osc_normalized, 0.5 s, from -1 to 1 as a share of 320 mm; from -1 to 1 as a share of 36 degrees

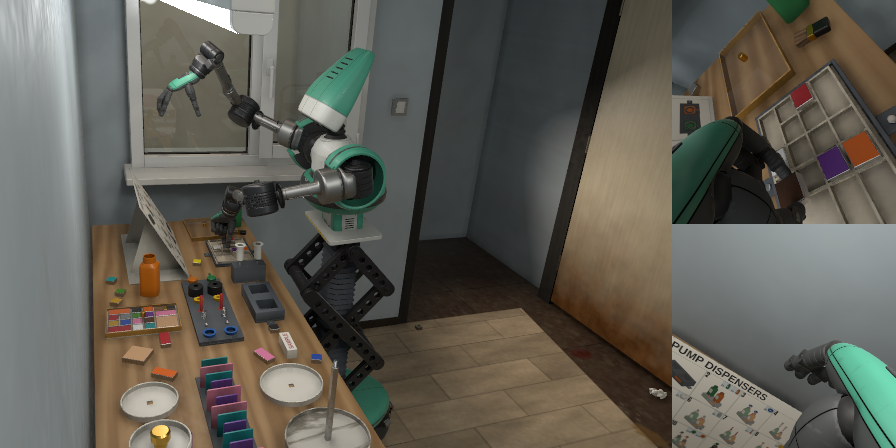R 501 -202 522, 0 0 -100, 100 -1 0, 96, tips 15 -12 123, 21 106 124, 4 106 125, -13 107 122, -28 104 102. L 346 -181 57, 9 16 -98, -16 98 15, 13, tips 15 -27 124, 16 -66 125, 7 -45 63, -11 -42 56, -22 -42 51. Base. Camera 701 1792 933, -34 -87 -36, -94 33 9

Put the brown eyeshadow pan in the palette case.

[0.000, 0.000, 0.000, 0.000, 0.000, 0.000, -1.00, 0.000, 0.000, 0.000, 0.000, 0.000, 0.000, 0.000, 0.000, 0.000, 0.000, 0.000, 0.000, 0.000, 0.000, 0.000, -0.022, -0.035, -0.023, 0.009, -0.010, -0.122, 1.00, 0.000, 0.000, 0.000, 0.000, 0.000, 0.000, 0.000, 0.000, 0.000, 0.000, 0.000, 0.000, 0.000, 0.000, 0.000, 0.000, 0.000, 0.000]
